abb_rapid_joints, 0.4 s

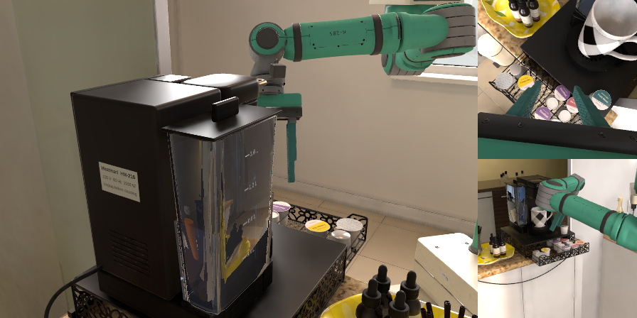R joints -73 104 96 86 101 87 -93, 624 469 161, 7 42 -90, 98 -19 -1, 72. Camera 842 1226 490, -19 -92 -35, -98 20 -1
MoveAbsJ [-73.4,103.7,95.7,86.4,101.2,86.6,-92.6], vmax, fine, tool0;
g_MoveTo 71.6;

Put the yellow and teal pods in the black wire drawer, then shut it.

MoveAbsJ [-70.5,102.4,94.7,83.8,101.8,80.3,-76.3], vmax, fine, tool0;
